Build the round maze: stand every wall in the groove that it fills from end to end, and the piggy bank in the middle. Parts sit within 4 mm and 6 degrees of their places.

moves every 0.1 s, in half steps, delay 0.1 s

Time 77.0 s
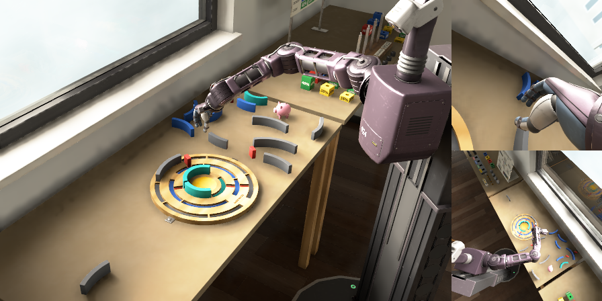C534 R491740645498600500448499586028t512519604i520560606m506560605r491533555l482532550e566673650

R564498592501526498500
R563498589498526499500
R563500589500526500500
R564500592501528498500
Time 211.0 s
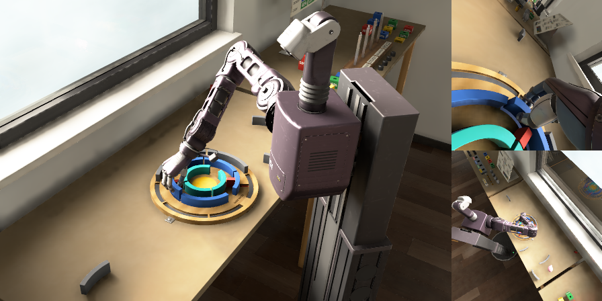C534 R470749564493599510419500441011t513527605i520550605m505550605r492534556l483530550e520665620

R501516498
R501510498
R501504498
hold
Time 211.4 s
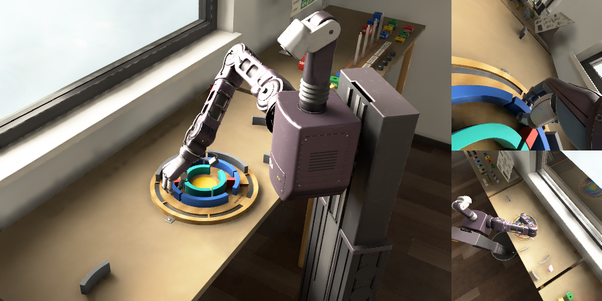C534 R470751564492599509419500441011t513527605i520550605m505550605r492534556l483530550e519667619

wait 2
R498502499t500502500i500499500m500499500
Rt499500500i500499500m500500501
Rt500498500i500502500m500502500
R501494498t500496500i500505500m500504500
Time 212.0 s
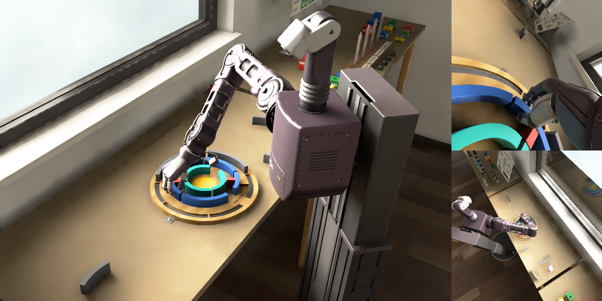C534 R470752564493599510419500441012t513526605i520551605m505550606r492534556l483530550e519667619

R501470498t500496500m500505500
R501450498m500504500l500501500
R501458498t500499500m500503500l499502500
R501478498i500501500l499502499
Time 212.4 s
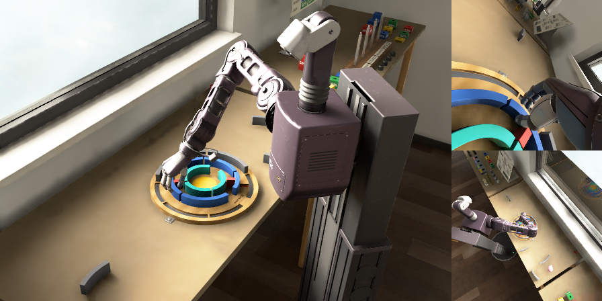C534 R470745564492599510419500441021t512522605i520555605m505555606r492534556l483530550e522663620

Rl500501500
Rl500501500
hold
hold
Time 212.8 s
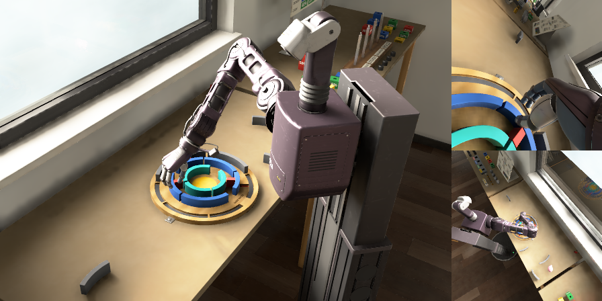C534 R470743564493599510419500441022t512522605i520556605m505557606r492534556l482532550e522662620

B499498498
B497493494
B495485488
B492476481
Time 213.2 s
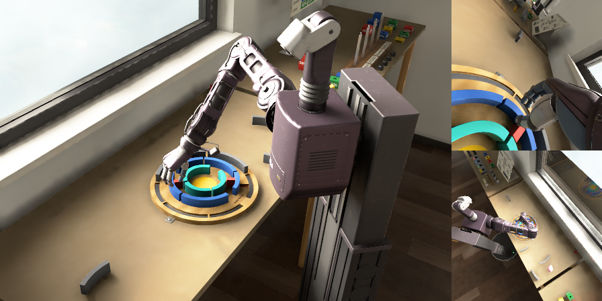C534 R471743568493599510418500443022t512522605i520556605m505557606r492534556l482532550e525662624

B489469475
B486462469
B483457465
B481453461
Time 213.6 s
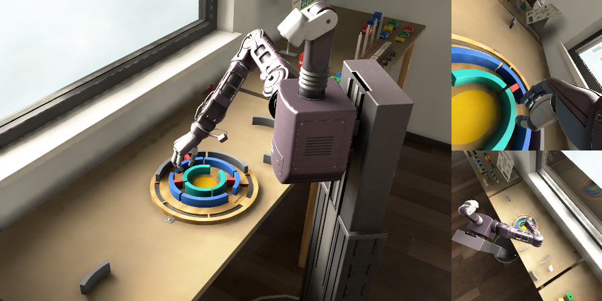C534 R480744595494599510413500450022t512522605i520556605m505557606r492534556l482532550e538662645

B480448457
R502498498 B479446455
B477444453
B477444453
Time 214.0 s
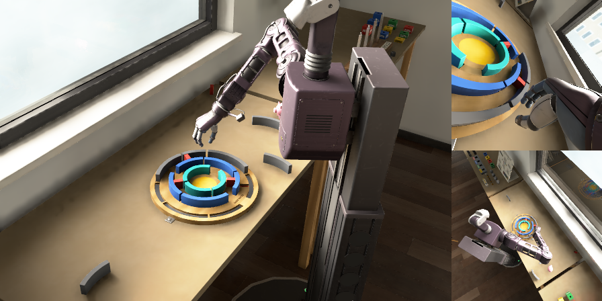C534 R497744631495599511407500463022t512522605i520556605m505557606r492534556l482532550e562662673

B478444454
B478445454
B479448456
B481451459
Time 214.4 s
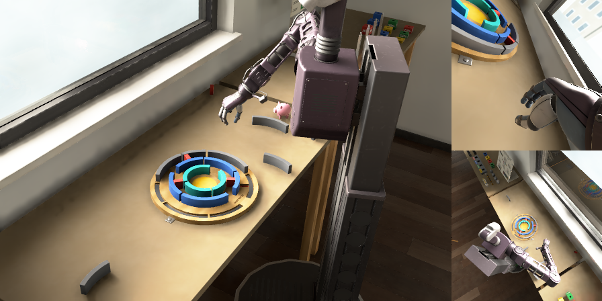C534 R520744665497599512403500476022t512522605i520556605m505557606r492534556l482532550e590662698

B484456464
B486461469
B488468474
B490476480
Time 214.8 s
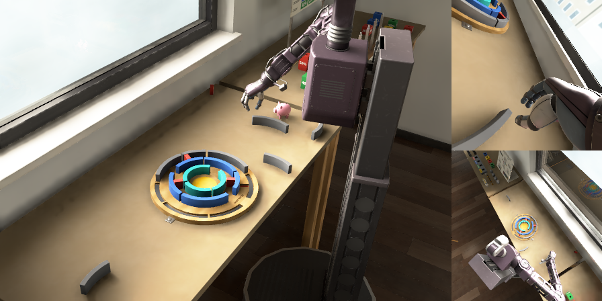C534 R539743688498599512401499486022t512522605i520556605m505557606r492534556l482532550e611662713

B493483485
B497490492
hold
hold
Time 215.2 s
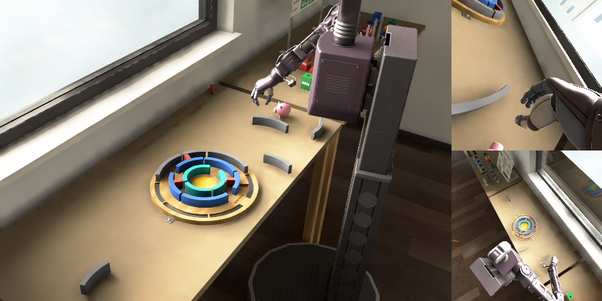C534 R545743694498599512401499489022t512522605i520556605m505557606r492534556l482532550e618662717

hold
hold
hold
hold
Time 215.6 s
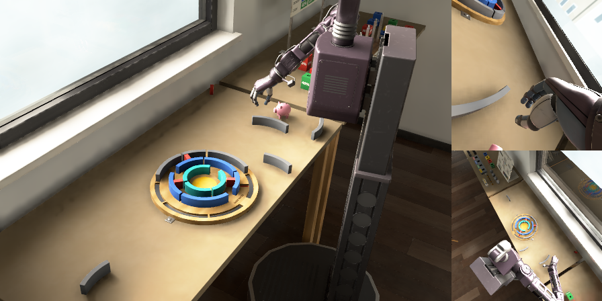C534 R544743694498599512401500489022t512522605i520556605m505557606r492534556l482532550e617662717

hold
hold
R485496509
R468492522498502500500
R444488541496504499500
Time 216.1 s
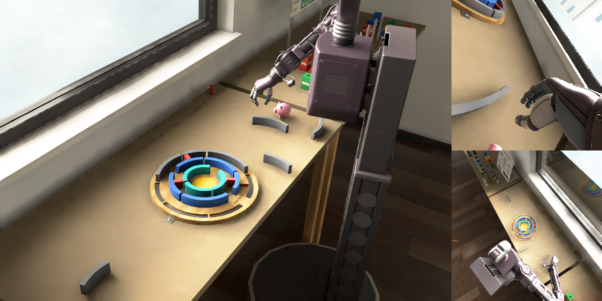C534 R543743695498599512401500489022t512522605i520556605m505557606r492534556l482532550e616663717

R425486557496506499500
R416486564494506499500
R415490567494508499500
R414494565496508501500
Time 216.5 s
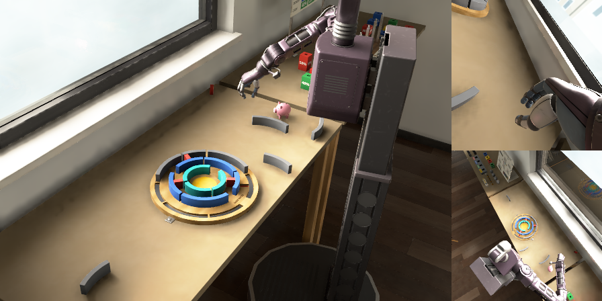C534 R527741707500600508400500493022t512522605i520556605m505557606r492534556l482532550e608669718

R414498565496506501500
R415504567496506501500
R415510567496506501500
R416514564496506499500
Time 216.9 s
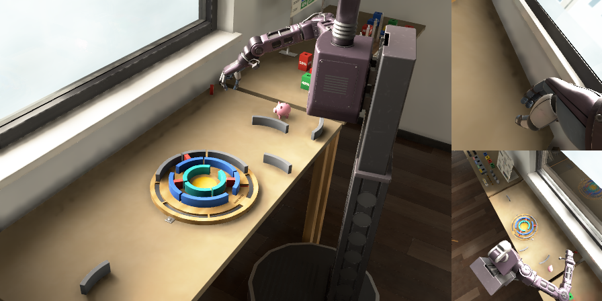C534 R510741721500600504400500498022t512522605i520556605m505557606r492534556l482532550e594677718

R421518559496506499500
R443526545498506500500
R463530529e447522479
R484522513500502500500e469510487
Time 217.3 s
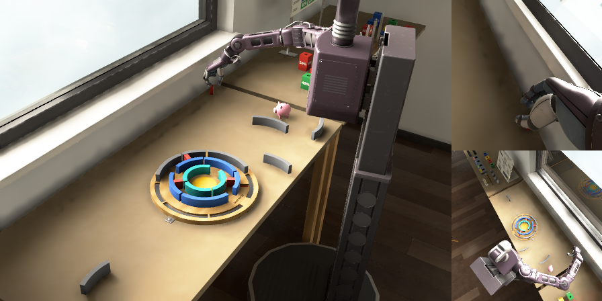C534 R495745733500600500400500501022t512522605i520556605m505557606r492534556l482532550e578683713

R494510503
R500502500
hold
hold
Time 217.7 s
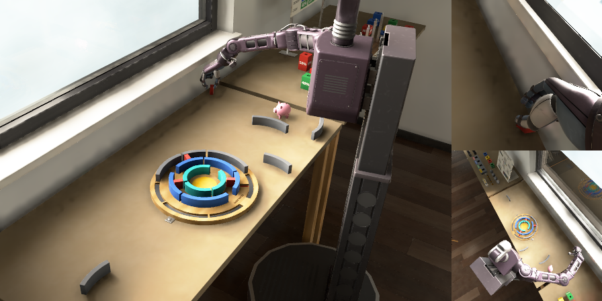C534 R494748734500600500400500502022t512522605i520556605m505557606r492534556l482532550e576684713

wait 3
R501498496
hold
hold
R502498498
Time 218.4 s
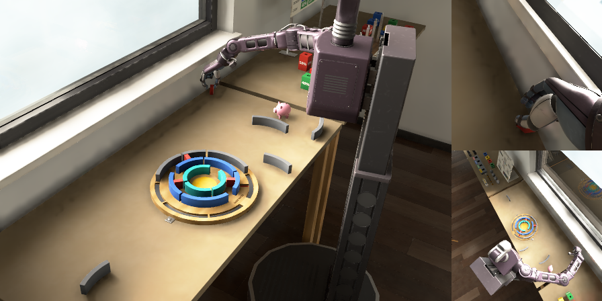C534 R494748734500600500400501502022t512522605i520556605m505557606r492534556l482532550e576684713

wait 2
R502506502500504502500t500497500i500503500m500503500
R505514505500506502500
R504518509500506502500i500503500
R503520514
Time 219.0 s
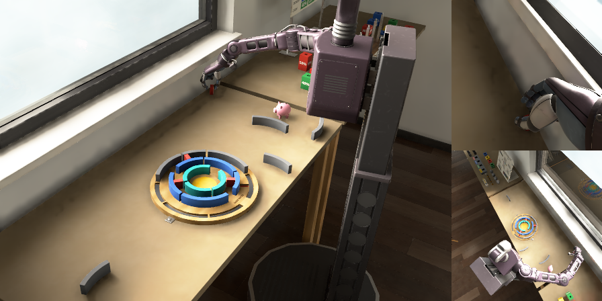C534 R494750735499600500400499505027t512519605i520559605m505559606r492534556l482532550e576685712

R502516520
R501512526
R503508526
R502504522
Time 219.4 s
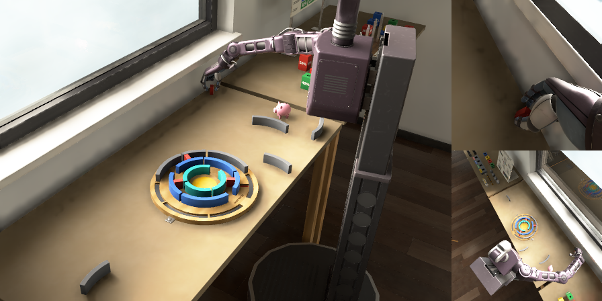C534 R494753741499600500400499506028t512519605i520560605m505559606r492534556l482532550e572688710

hold
R500498502
hold
hold
R502498500502500498500t500507500i500495500m500494500
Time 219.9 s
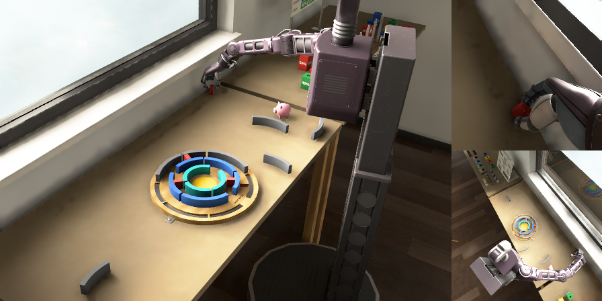C534 R495754742499600500400499506028t512519605i520560605m505559606r492534556l482532550e571688709

hold
Rt500507500i500495500m500494500
Rt500506500i500495500m500494500
Rt500506500i500495500m500494500
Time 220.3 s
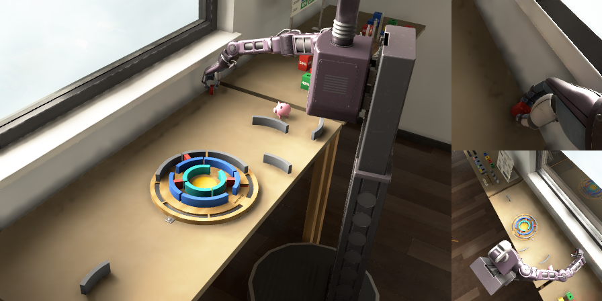C534 R495754743500600500400500506015t512526605i520554605m505553606r492534556l482532550e570688709

Rt500506500i500494500m500494500
Rt500503499i500499500m500498499
Rt501509497i499497499m500496498r500500499
Rt501515494i499495497m499493496r500500497l500501498
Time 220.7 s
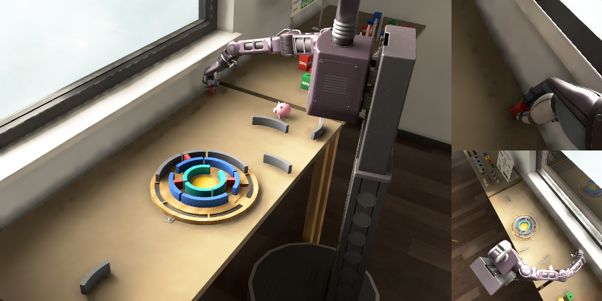C534 R495754743500600500400500505011t513527606i520551606m506550606r492534555l482532550e570688709

Rt502518493i499492497m499491495l501500498
R500498498l501501498
Rt501516494r500500498l501501498
Rr500500498l500500498
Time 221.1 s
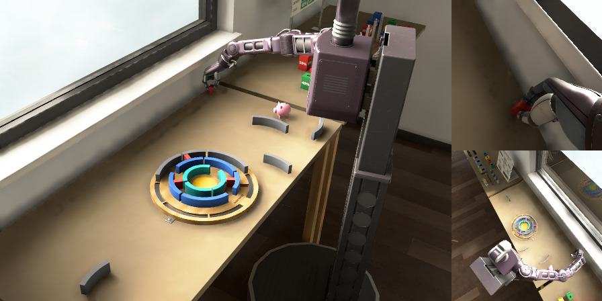C534 R495754743500600500400500506009t513529605i520551605m505550605r492534553l483533547e570688709

Rm500493497l501498500
Rr500500499l501499500
Rl501499501
Rl501499501
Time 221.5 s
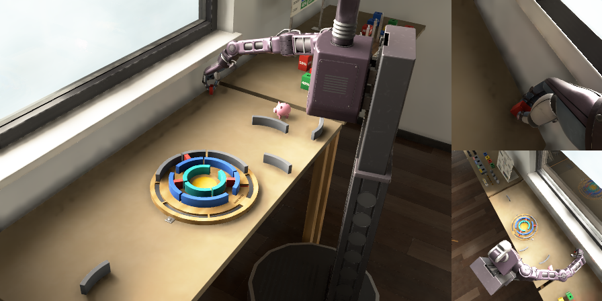C534 R494754743500600500400500505009t513529604i520551605m506551606r492534551l483532546e570688709

hold
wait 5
R502496498
R504494497498500500500
R509490494
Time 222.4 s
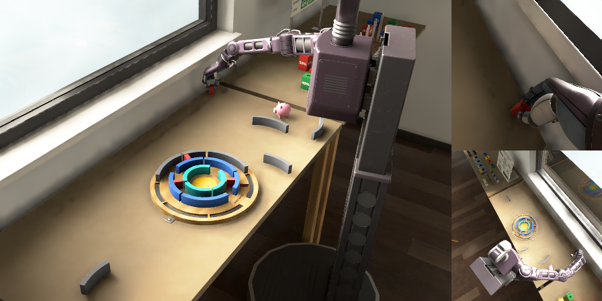C534 R495753743500600500400500506009t513529604i520551605m506551606r492534551l483531547e570688709

R516488489
R525482483
R529472480
R529462480
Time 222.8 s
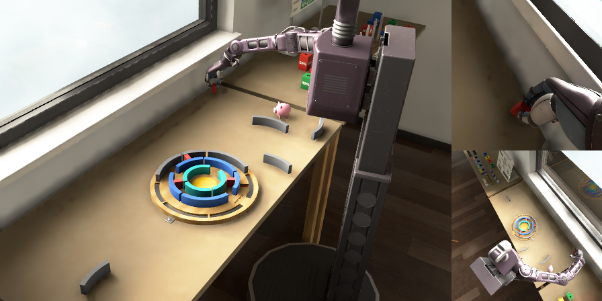C534 R499750740500600500400500506009t513529604i520551605m506551606r492534551l483531547e579685713

R523458483
R512470490
hold
R502498498
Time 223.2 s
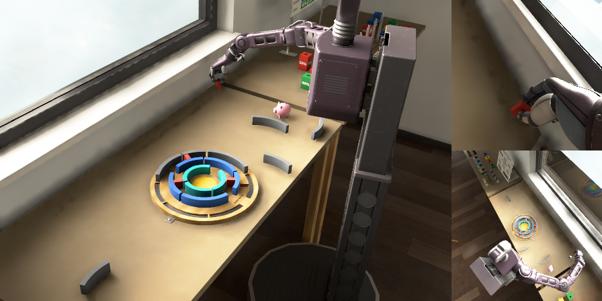C534 R502744738500600500400500506009t513529604i520551605m506551606r492534551l483531547e584681715

hold
hold
R502468479500494500500
R506444458500486500500
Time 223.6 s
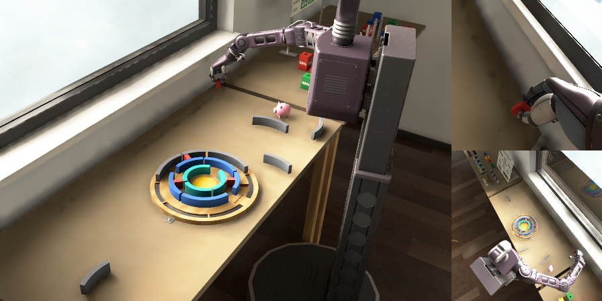C534 R502742737500600499400500504009t513529604i520551605m506551606r492534551l483531547e585680716

R511450427500478502500
R515474404500472502500
R516488391500468500500e523484506
R516490387500466500500
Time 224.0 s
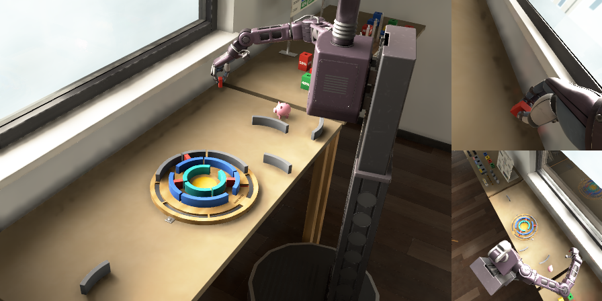C534 R505735720499600500401499486009t513529604i520551605m506551606r492534551l483531547e592676718

R517492385498466500500
R517492385498466500500
R518492387498466500500
R517494385498464500500
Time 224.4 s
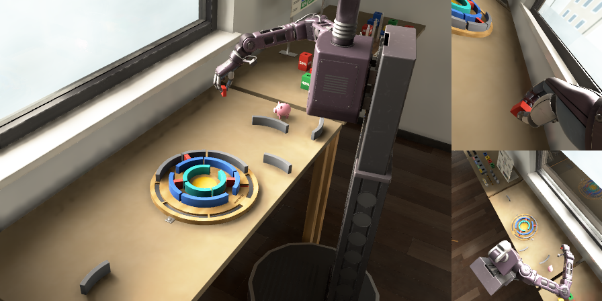C534 R508733697499600500407499462009t513529604i520551605m506551606r492534551l483531547e593675718

R515496385500464500500
R515496385500466500500
R516496387498466500500
R518496387498466500500e464514492
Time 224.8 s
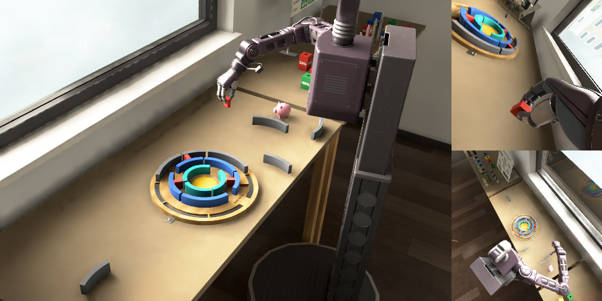C534 R511733673499600499420499440009t513529604i520551605m506551606r492534551l483531547e588679717

R518498387498466500500
R516498387500466500500
R516500387500466500500
R516502387498466500500
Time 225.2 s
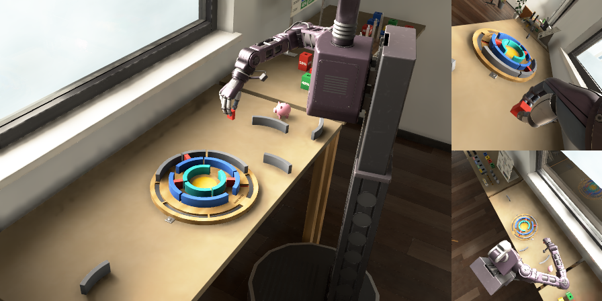C534 R515732650498600499437498422009t513529604i520551605m506551606r492534551l483531547e578684713

R518504389498468500500
R518504389498466500500
R518504387500466500500
R516504387500466500500
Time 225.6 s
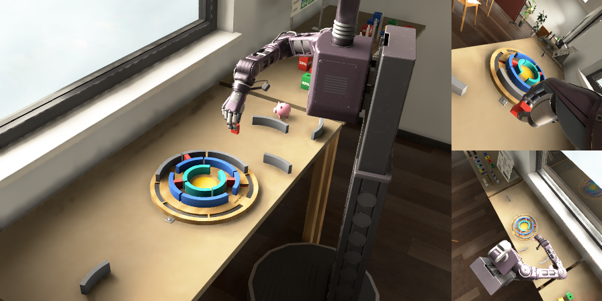C534 R518733627499600498458498410009t513529604i520551605m506551606r492534551l483531547e563691705

R516506387498468500500e425524437
R518506389498466500500
R518508387498466502500
R516508389498466502500
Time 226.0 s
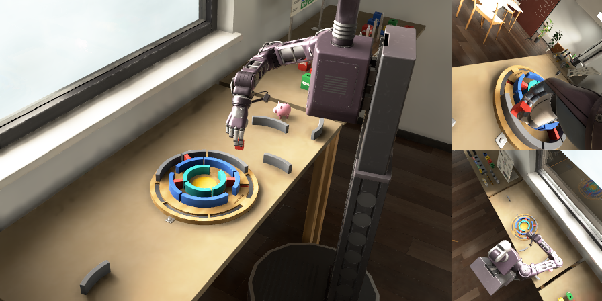C534 R521735603499600497481497402009t513529604i520551605m506551606r492534551l483531547e548696690

R516508391500468500500
R516508397500470500500
R512506421498478500500
R509506450498486500500
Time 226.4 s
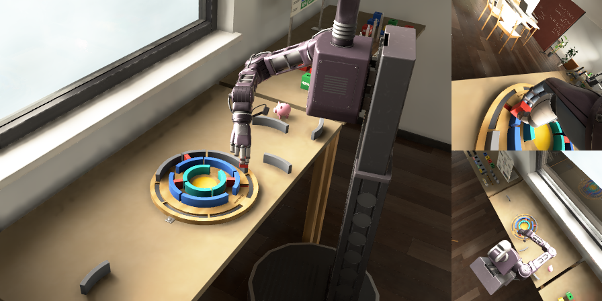C534 R524737583499600497502497400009t513529604i520551605m506551606r492534551l483531547e537699672

R505504475498492500500
hold
R502500498
hold
hold
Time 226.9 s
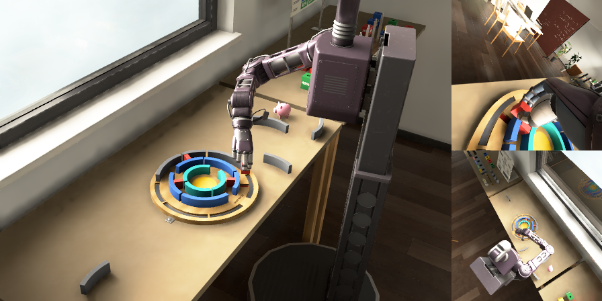C534 R525737580499600496505496400009t513529604i520551605m506551606r492534551l483531547e536699669

R500500498
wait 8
R500500500
hold
hold
hold
hold
hold
hold
R501516496502502500500
R501532496
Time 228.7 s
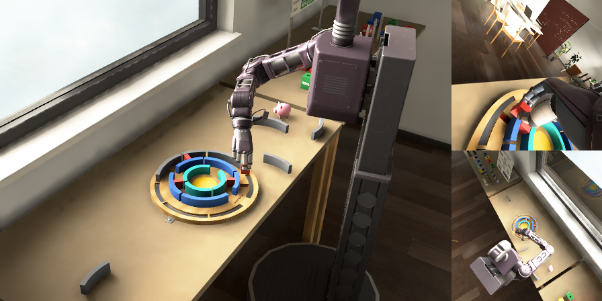C534 R525738580500600496505496400009t513529604i520551605m506551606r492534551l483531547e536700669

R501546496
R502550498
R502542498
R500528498
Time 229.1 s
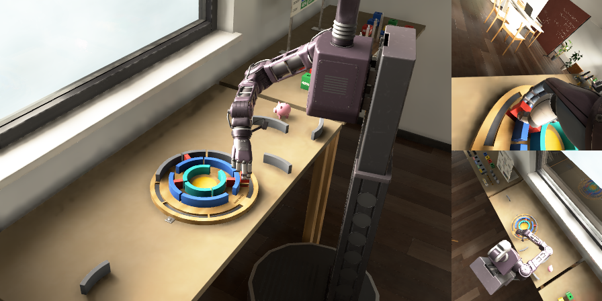C534 R525748580500600496504496400009t513529604i520551605m506551606r492534551l483531547e539704668

R500518498500500500500
R502516498
R502510498
R502504498
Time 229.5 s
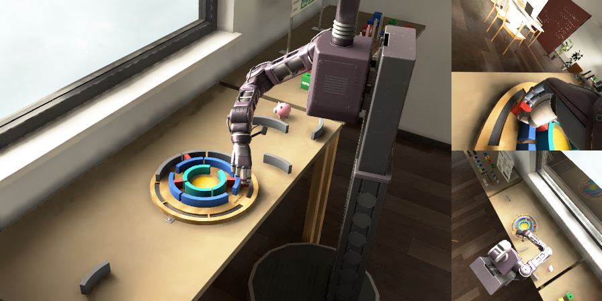C534 R525751579500600496504496400009t513529604i520551605m506551606r492534551l483531547e540706668

R500502500
hold
hold
Rt501512496i499494498m500494498l500499501
R500502498t500504499i500498499m500498499l500500501
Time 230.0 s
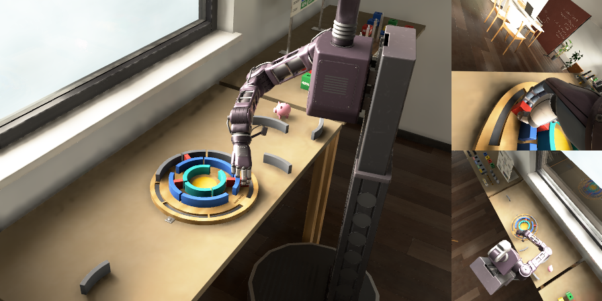C534 R525751580500600496504496400009t513529604i520551605m506551606r492534551l483531547e540706668

Rt500499500i500501500m500501500l500501500
R502496498t500497500i500503500m500503500l500501499
R502472500t500495500i500505500m500505500
R502450502t500483499i500516500m499516499r500500502l500500501
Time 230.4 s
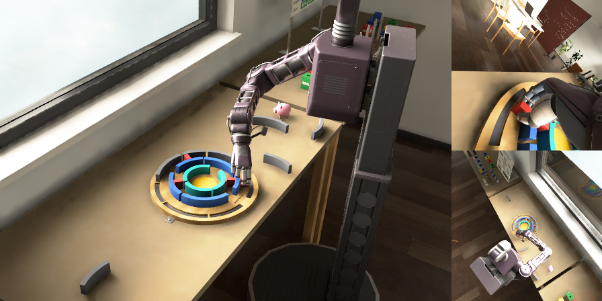C534 R525751579500600497504497400014t512527605i520553605m506553606r492534551l483532547e539705668

R507456515t500474500i500525500m499525499
R513478536i499520500
R522488565500498500500r500500502
R533486590l500501501
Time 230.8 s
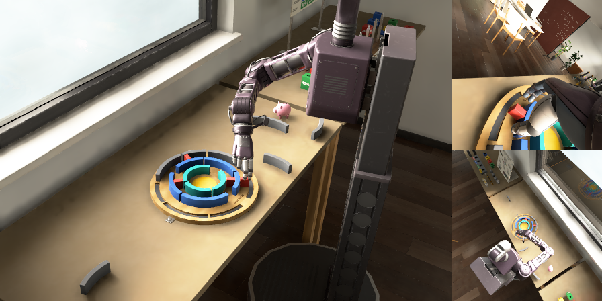C534 R527743585500600496504496400062t512502605i520577606m505577605r492534553l483531548e541702676

R537486601502496500500r500500502
R538486605
R538488605502496498500l500501501
R538488605502496498500
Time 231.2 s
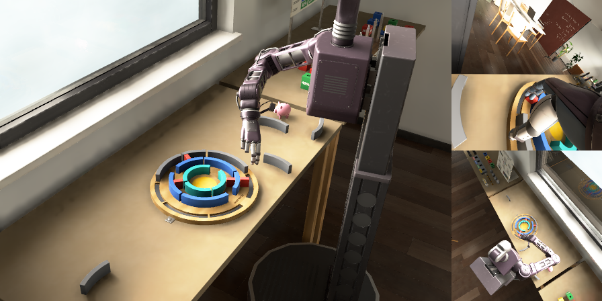C534 R534740606499600497506497400066t512500605i520579606m505579605r492534555l482532549e554696695

R538490605502496500500
R538492605502496500500
R538494605e593446564
R537494603502496498500
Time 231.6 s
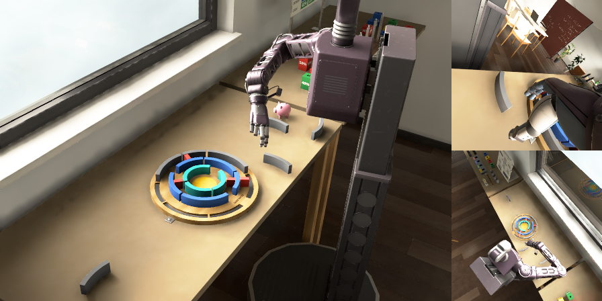C534 R542738628500600497509497400066t512500605i520579605m505579605r492534555l482533550e573686711

R537496603502496500500
R537498603502496500500
R537502603
R537502603504496499500
